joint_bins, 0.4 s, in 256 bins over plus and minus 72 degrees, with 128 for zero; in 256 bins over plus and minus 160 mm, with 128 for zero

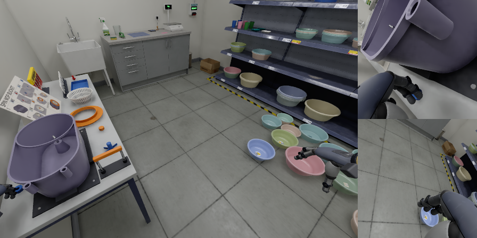R joints -23 42 51 126 63 -90 -4, 348 -486 216, 0 0 -100, 100 0 0, 96, tips 15 -12 123, 21 106 124, 4 106 125, -13 107 122, -28 104 102. L joints -1 26 44 97 31 -74 -45, 407 618 81, 0 33 -94, -100 2 0, 48, tips 15 -15 124, 24 -79 125, 6 -78 125, -10 -40 66, -22 -39 60. Torso joints 740. Base. Camera 134 -9 675, 76 -8 -65, -11 -99 0

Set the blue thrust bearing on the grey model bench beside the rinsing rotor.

128 128 128 128 128 128 128 255 128 128 128 128 128 128 128 128 128 128 128 128 128 128 128 138 134 122 111 127 134 126 129 128 128 128 128 128 128 128 128 128 128 128 128 128 128 128 128 128 128 128
